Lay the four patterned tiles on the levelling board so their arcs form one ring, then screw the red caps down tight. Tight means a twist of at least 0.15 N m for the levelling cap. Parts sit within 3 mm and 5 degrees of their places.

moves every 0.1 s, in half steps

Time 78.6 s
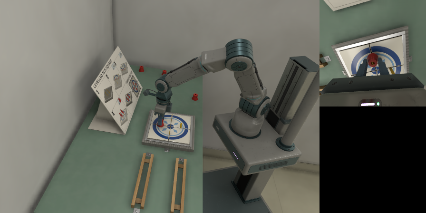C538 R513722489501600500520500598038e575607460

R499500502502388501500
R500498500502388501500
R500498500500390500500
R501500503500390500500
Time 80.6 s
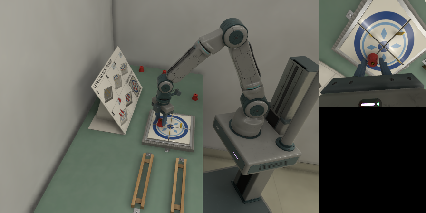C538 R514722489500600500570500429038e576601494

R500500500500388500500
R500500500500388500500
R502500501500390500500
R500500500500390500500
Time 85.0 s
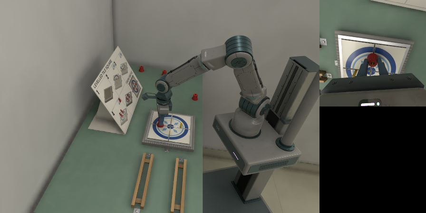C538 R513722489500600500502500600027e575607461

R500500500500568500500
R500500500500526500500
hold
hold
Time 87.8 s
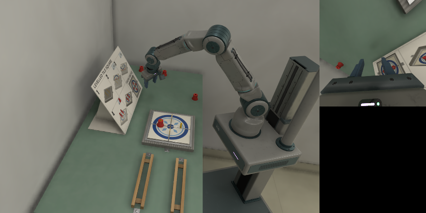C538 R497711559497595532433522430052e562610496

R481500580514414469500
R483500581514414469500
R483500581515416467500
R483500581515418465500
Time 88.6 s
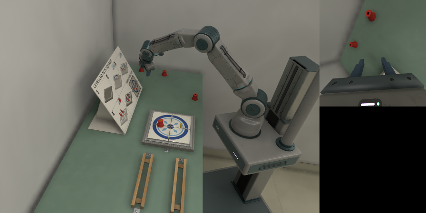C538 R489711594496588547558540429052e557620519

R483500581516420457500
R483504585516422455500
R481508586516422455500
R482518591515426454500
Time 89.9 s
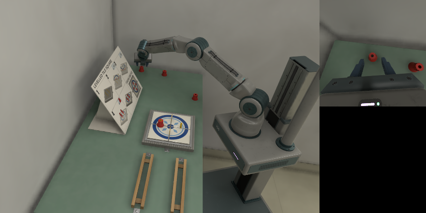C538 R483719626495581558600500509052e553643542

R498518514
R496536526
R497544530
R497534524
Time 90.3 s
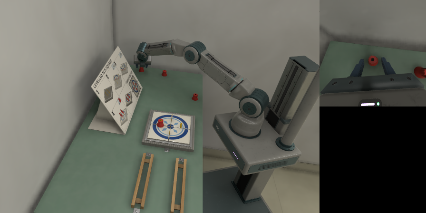C538 R482726631495581558600500509052e551650545

R498518512
R501506504
hold
R500498500500500500462
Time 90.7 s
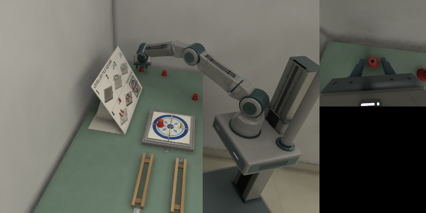C538 R482728632495581558600500509052e551653546

R500500500
hold
hold
hold
hold
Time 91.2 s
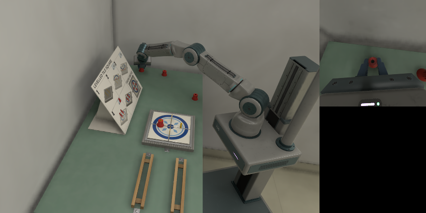C538 R482728632495581558600500509025e551653546

R500470500
R500436500
R502406492
R507404479
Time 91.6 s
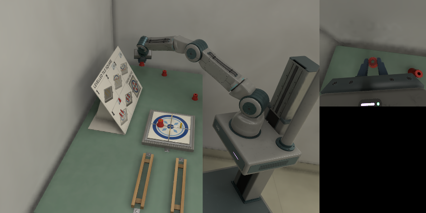C538 R483713632495581558600500509025e553647545

R517432447500502500500
R529468415500506500500
R535492398498508499500
R538500394498508499500
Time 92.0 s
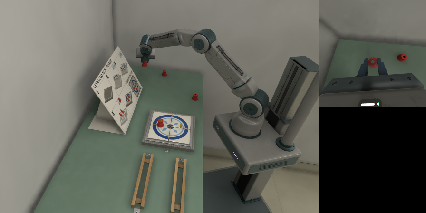C538 R489707613497582558600501505025e557629534

R538504394498510499500
R536504392498510499500
R536504394498510499500
R535504396499512497500
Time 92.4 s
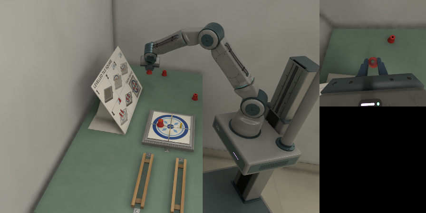C538 R497708591500582557600501498025e561616519

R536504394499512497500
R536504394498510499500
R536504394498510499500
R536504394500510500500
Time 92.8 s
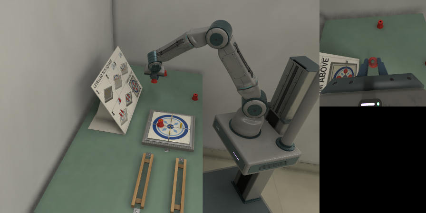C538 R505708568505582557600500490025e566608506

R536504394500512500500
R536502394498512499500
R536502394499510497500
R536504394501510498500
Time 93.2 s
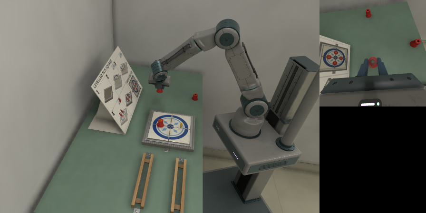C538 R513709545510582557599500483025e571603496

R536504394500510500500
R535504396500510500500
R535502396499510497500
R536502394499510497500
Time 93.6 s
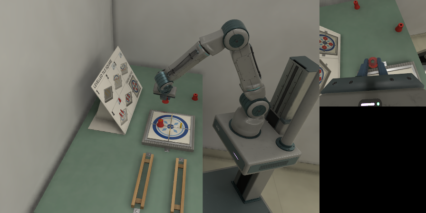C538 R521709523514582556597500476025e576600488

R536504394500512500500
R535504398500510500500
R528502419500508500500
R520502443500506500500
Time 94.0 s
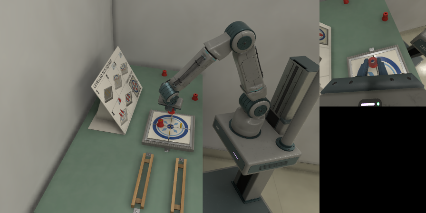C538 R528710503517581556595501469025e579599481

R511502472
R503502490
hold
hold
hold
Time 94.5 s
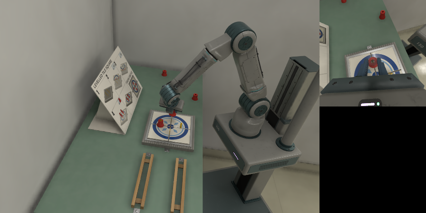C538 R529710501518581555595500469025e579599480

R497512501
R496524501
R496530501
R500528500
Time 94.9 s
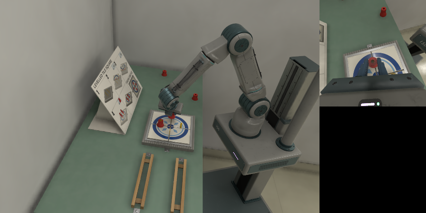C538 R528715501518581555595500469025e576601479

R502524501
R500518500
R498512499
R498508499
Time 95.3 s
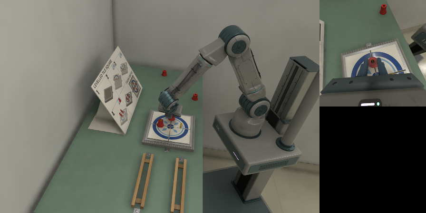C538 R528718501518581556595500469025e573603478

hold
hold
R498508499498500499527
hold
hold
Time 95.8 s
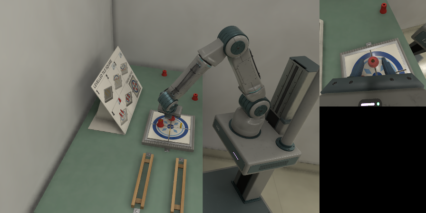C538 R528719501519581555595499468052e573603478

hold
R502498501488496505500
R500500500467488511500
R499500502451480514500
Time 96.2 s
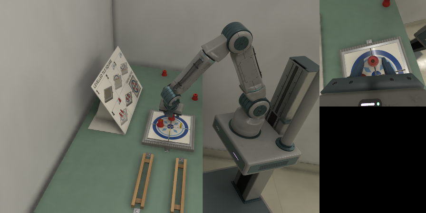C538 R528719501512590542597499474052e577600482

R500502500446470512500
R499504497445460508500
R498504499446452504500
R499502502458440501500
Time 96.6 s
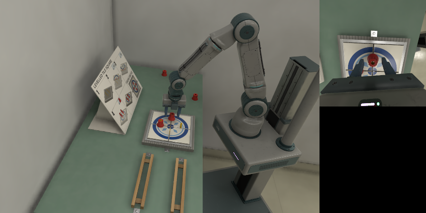C538 R528720501500600506600499505052e586596495

R500502500478422497500
R501500498494408498500
R501500498500404500500
R500500500500404500500
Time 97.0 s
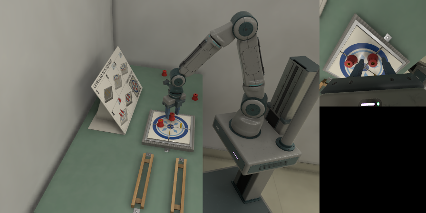C538 R528720501500600500575500566052e587596502

R500500500501404498500
R500500500501404498500
R500500500500404500500
R500500500500422500500e502504526
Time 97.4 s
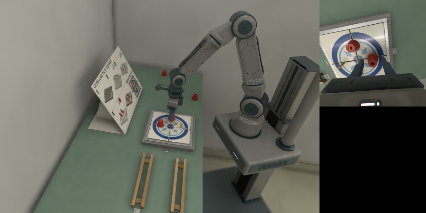C538 R528720500500600500515500599052e587596506

R500500500500460500500
hold
R500500500
R500500500500500500500
hold
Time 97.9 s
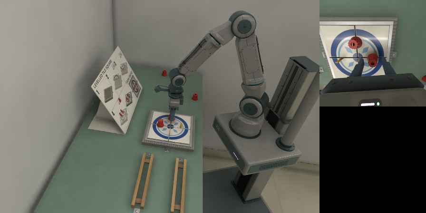C538 R528720500500600500505500600052e587597508

R500500500500500500462
R502500501
Re501500509
R502502501
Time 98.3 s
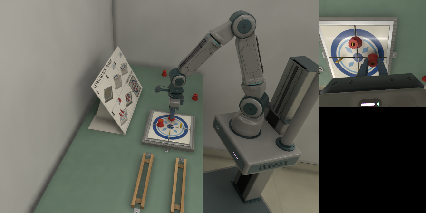C538 R528720500500600500504500600026e587597509

hold
R502504501e499502508
R502504501500522500500
R502504501500564500500
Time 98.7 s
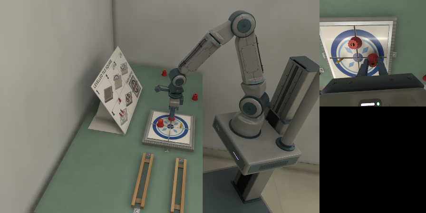C538 R528720500500600500510500599026e587597510

R502506501500598500500
R502506501500612500500
R502504501499614502500
R502504501499614502500
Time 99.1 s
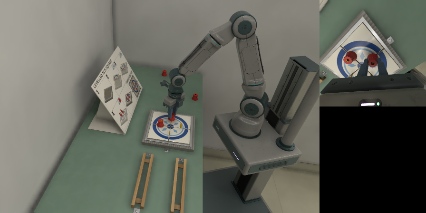C538 R528720500500600500576500565026e587596505

R500504500499614502500
R500504500499614502500
R500504500499614502500
R500502500499614502500
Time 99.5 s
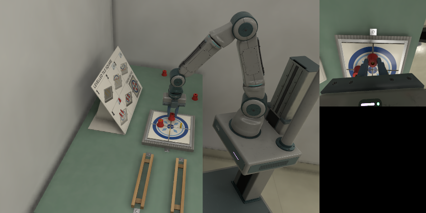C538 R528720501501600500599500487026e587596500

R500502500499614502500
R500502500499614502500
R500502500499614502500
R500500500499614502500
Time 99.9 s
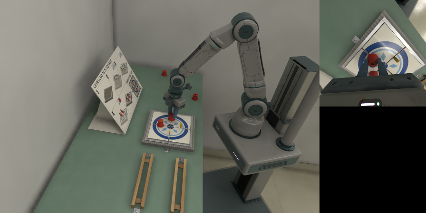C538 R528720500501600500556500417026e586595496

R500500500499614502500
R500500500499612502500
R499500502499612502500
R499500502500612500500
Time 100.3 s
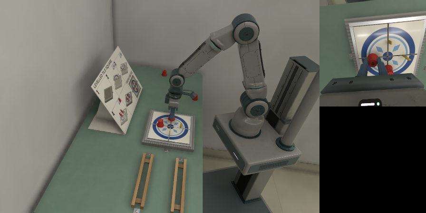C538 R528720500500600500476500403026e586595492

R499500502500612500500
R499500502499612502500
R499500502499614502500
R499500502500614500500
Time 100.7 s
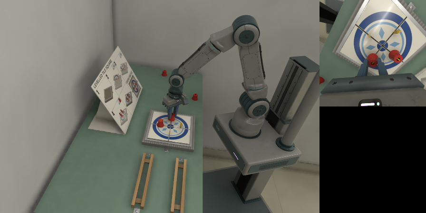C538 R528720500501600500412500452026e585596488

R499500502499612502500
R499500502499612502500
R499500502500612500500
R499500502500612500500
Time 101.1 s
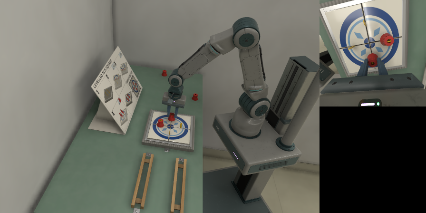C538 R528720500501600500406501533026e584596483

R499500502500612500500
R501500503500612500500
R501500503500612500500
R501500503500612500500
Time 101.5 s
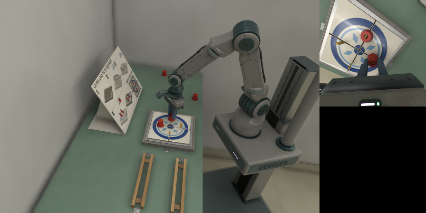C538 R528721500500600500461500592026e583598477

R501500503500612500500
R501502503500614500500e490518446
R501500503500592500500e489522436
R502500501500548500500
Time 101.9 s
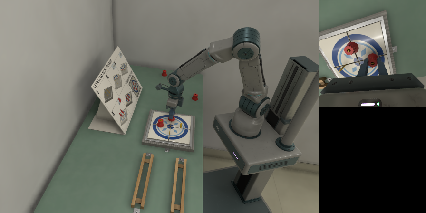C538 R528721500500600500537500593026e582601467

hold
hold
R501500503502454501512e501500498
R501500503502408501500
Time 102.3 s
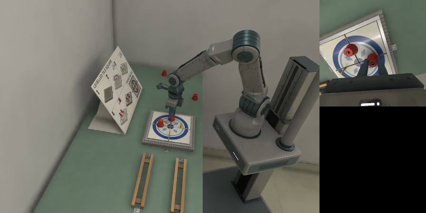C538 R528721500500600500532500595028e581602465

R502500501500388500500
R500500500500388500500
R498500499500388500500
R501500498501388498500
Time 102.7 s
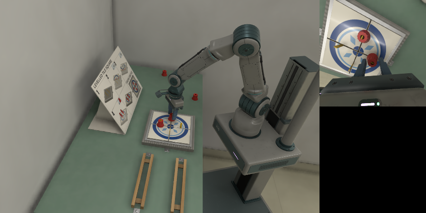C538 R528721501500600500452500588038e583599473

R500500500500390500500
R500500500500390500500
R500498500500390500500
R500500500500390500500
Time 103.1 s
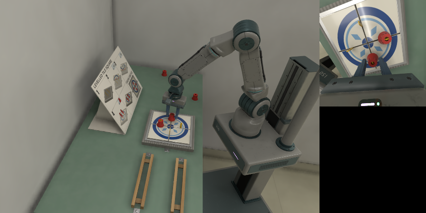C538 R528721500500600500403500524038e584597479

R500500500500388500500
R500500500500388500500
R500500500502390501500
R500500500502390501500
